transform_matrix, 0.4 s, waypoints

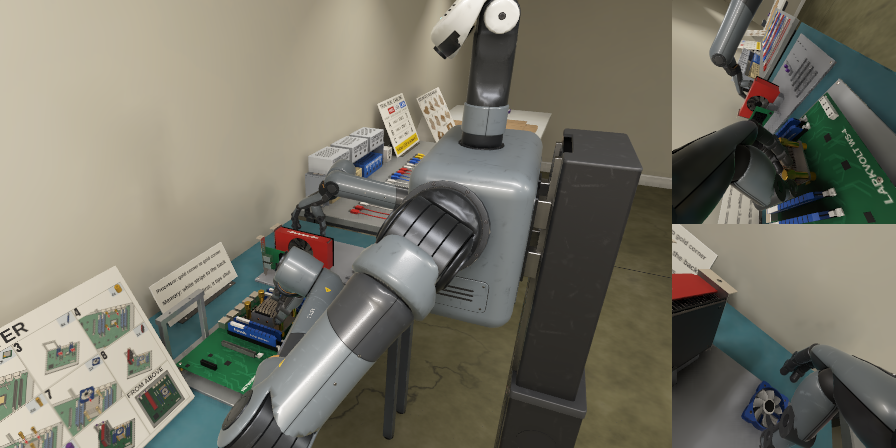R 585 -441 55, 0 1 -100, 100 -5 0, 76, tips 17 0 123, 28 93 125, 6 93 125, -13 41 67. L 424 9 78, 42 10 -90, -25 97 -1, 18, tips 16 -30 124, 25 -64 125, 6 -64 125, -13 -40 67. Base. Camera -33 741 702, 37 -83 -43, -91 -41 0
right matrix: 0.048 0.999 -0.003 0.585 0.999 -0.048 0.007 -0.441 0.006 -0.003 -1.000 0.055; gripper: 0.076; thumb: 0.017 0.000 0.123; index: 0.028 0.093 0.125; middle: 0.006 0.093 0.125; ring: -0.013 0.041 0.067
left matrix: -0.875 -0.247 0.417 0.424 -0.227 0.969 0.097 0.009 -0.428 -0.010 -0.904 0.078; gripper: 0.018; thumb: 0.016 -0.030 0.124; index: 0.025 -0.064 0.125; middle: 0.006 -0.064 0.125; ring: -0.013 -0.040 0.067
base: 0.000 0.000 0.000

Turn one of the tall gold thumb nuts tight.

right matrix: 0.049 0.999 -0.003 0.585 0.999 -0.049 0.007 -0.441 0.007 -0.003 -1.000 0.055; thumb: 0.016 0.000 0.124
left matrix: -0.467 -0.849 0.246 0.427 -0.766 0.528 0.367 0.006 -0.441 -0.017 -0.897 0.080; thumb: 0.017 -0.029 0.124
